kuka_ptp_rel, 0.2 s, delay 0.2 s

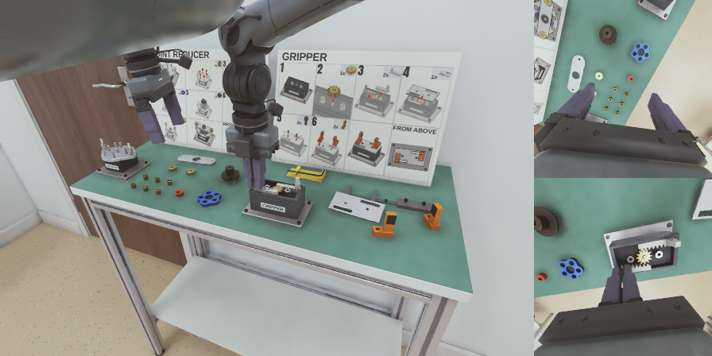R joints 75 -5 -106 68 -71 -9 -16, 440 65 80, 0 0 -100, -1 -100 0, 8. L joints 90 57 -109 105 -64 -2 -119, 458 291 169, 4 -13 -99, -97 -24 -1, 94. Torso joints 577. Base. Camera -35 -183 415, 77 36 -52, 39 -92 -5

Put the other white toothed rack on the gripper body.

R: PTP_REL {A1 0.81, A2 0.45, A3 0.74, A4 1.32, A5 -0.99, A6 0.16, A7 0.77}
R: GRIP(0.0)
